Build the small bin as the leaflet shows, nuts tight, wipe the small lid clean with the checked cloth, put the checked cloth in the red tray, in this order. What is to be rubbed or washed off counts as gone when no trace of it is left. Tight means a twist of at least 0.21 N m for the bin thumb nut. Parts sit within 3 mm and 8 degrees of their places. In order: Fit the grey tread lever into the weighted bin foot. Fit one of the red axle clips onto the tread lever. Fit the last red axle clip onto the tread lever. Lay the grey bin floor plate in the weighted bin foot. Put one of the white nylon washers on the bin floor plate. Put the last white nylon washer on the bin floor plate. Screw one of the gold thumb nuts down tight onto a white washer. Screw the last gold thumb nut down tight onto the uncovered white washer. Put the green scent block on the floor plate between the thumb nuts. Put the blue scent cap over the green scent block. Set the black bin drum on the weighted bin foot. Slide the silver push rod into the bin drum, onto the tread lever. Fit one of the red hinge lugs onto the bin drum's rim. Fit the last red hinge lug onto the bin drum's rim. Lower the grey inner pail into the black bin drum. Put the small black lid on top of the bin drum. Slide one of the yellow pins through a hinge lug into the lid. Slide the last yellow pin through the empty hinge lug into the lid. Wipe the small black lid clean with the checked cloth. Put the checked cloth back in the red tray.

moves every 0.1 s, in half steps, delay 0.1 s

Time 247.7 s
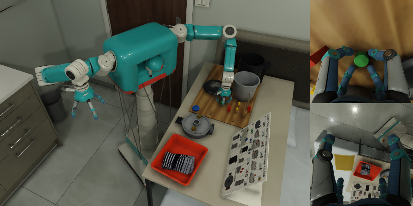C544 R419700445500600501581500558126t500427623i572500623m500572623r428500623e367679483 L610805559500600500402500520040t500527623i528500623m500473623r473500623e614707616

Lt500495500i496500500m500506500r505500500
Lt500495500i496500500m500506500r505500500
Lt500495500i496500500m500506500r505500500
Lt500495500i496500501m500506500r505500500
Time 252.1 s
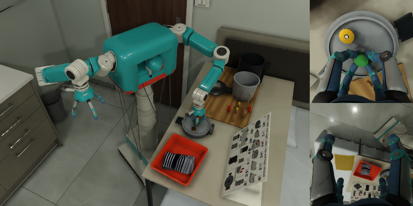C544 R419700445500600501581500558126t500427623i572500623m500572623r428500623e367679483 L558794506500600500402500518026t500520623i520500623m500480624r480500623e594714563

Lm502511495
Lt500494498i493500497m502509497r509500497
Lt500498499i498500499m501503499r503500499
Lt500501500i501500500m500499500r499500500
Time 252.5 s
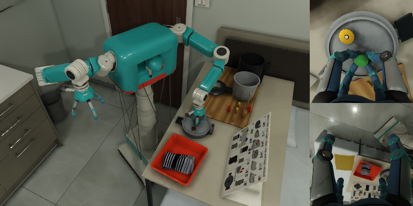C544 R419700445500600501581500558126t500427623i572500623m500572623r428500623e367679483 L558794506500600500402500518027t500520623i520500623m500480624r480500624e594714563

Lt500502500i502500500m500498500r498500500
Lt500503500i503500500m500497500r497500500
Lt500504500i504500500m500496500r496500500
Lt500505500i506500500m500494499r495500500
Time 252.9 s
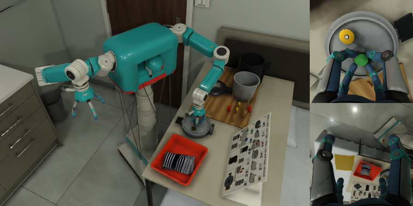C544 R419700445500600501581500558126t500427623i572500623m500572623r428500623e367679483 L558794506500600500402500518032t500523623i522500623m500478624r477500624e594714563

hold
Li503500500m500497499
hold
L500496502
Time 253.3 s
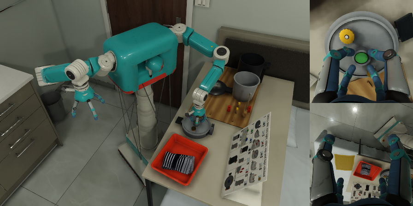C544 R419700445500600501581500558126t500427623i572500623m500572623r428500623e367679483 L558794506500600500402500518041t500527623i527500624m500473623r473500624e594714563

L500484502
L498472502
L498478500
hold
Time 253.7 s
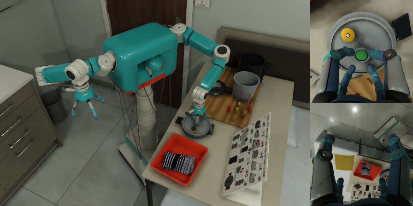C544 R419700445500600501581500558126t500427623i572500623m500572623r428500623e367679483 L558790506500600500402500518041t500527623i527500624m500473623r473500624e594712563

L500496502
hold
L500496504t500504500i504500500m500496500r496500500
L502488522t500512500i512500500m500488500r488500500
L504480546500502500500t500512500
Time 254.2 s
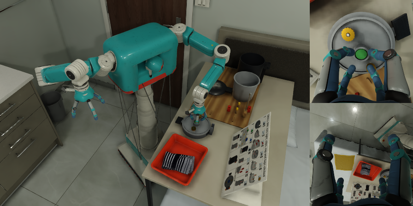C544 R419700445500600501581500558126t500427623i572500623m500572623r428500623e367679483 L558790506500600500402500518042t500528623i528500624m500472623r472500624e594711563

L507484570
L508492586m500496500r496500499
L509500594
L509504594500502500500
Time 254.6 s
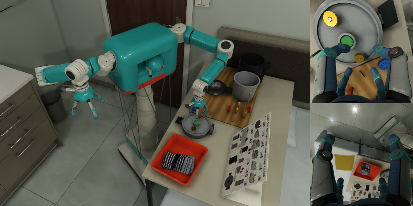C544 R419700445500600501581500558126t500427623i572500623m500572623r428500623e367679483 L560787523500600500402500519065t500540623i539500624m500461623r461500623e604708576

L509508592e530492559
L509514590
L507520574
L503522554502502500500
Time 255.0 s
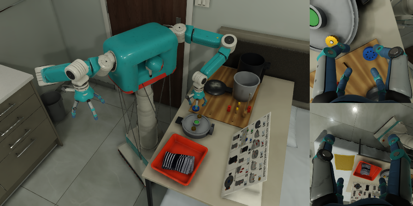C544 R419700445500600501581500558126t500427623i572500623m500572623r428500623e367679483 L562789540500600499402501520065t500540623i539500624m500461623r461500623e609707586

L501514528
L501504510500500500500
hold
hold
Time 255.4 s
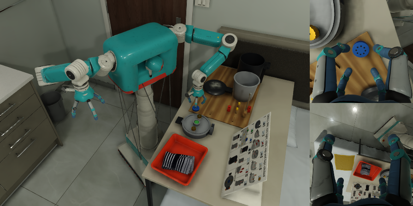C544 R419700445500600501581500558126t500427623i572500623m500572623r428500623e367679483 L562793547500600500402500521066t500540623i539500624m500461623r461500623e610709591

L500516498
L502536498
L502544500
L500542500
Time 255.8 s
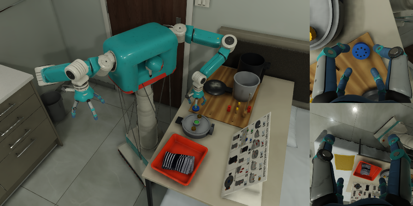C544 R419700445500600501581500558126t500427623i572500623m500572623r428500623e367679483 L562797547500600500402500521066t500540623i539500624m500461623r461500623e610711590

L498534500
L500526500
hold
L500502502
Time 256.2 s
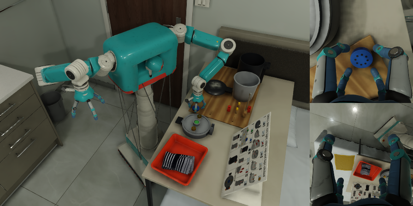C544 R419700445500600501581500558126t500427623i572500623m500572623r428500623e367679483 L563806547500600500402500521066t500540623i539500624m500461623r461500623e608717590

hold
Lt500495500i494500500m500505500r505500500
hold
Lt500495500m500505500
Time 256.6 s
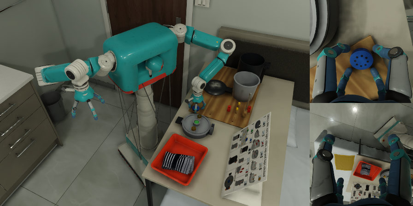C544 R419700445500600501581500558126t500427623i572500623m500572623r428500623e367679483 L563806547500600500402500521062t500538623i537500624m500462623r462500623e608717590

Lt500495500i494500499m500505500r505500500
Lt500495500i494500499m500505500r505500500
Lt500495500i494500500m500505500r505500500
Lt500495500i495500500m500505500r505500500
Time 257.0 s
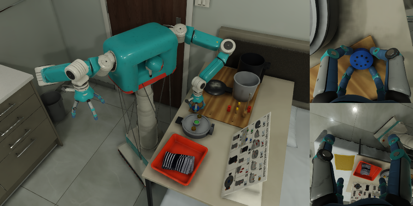C544 R419700445500600501581500558126t500427623i572500623m500572623r428500623e367679483 L563806547500600500402500521050t500532623i530500623m500468623r468500623e609717590

Lt500495500i495500500m500505500r505500500
Lt500499500i498500500m500502500r501500500
Lt500495498i492500498m500508498r507500498
Lt500490496i486500495m500514495r514500495
Lt500487495i482500492m500518493r518500493
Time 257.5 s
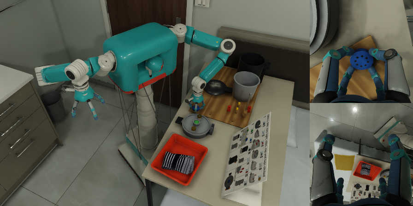C544 R419700445500600501581500558126t500427623i572500623m500572623r428500623e367679483 L563806547500600500402500521045t500529623i528500624m500471624r470500623e609717590

Li483500493r517500494
hold
Lt500489496
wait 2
L498470500
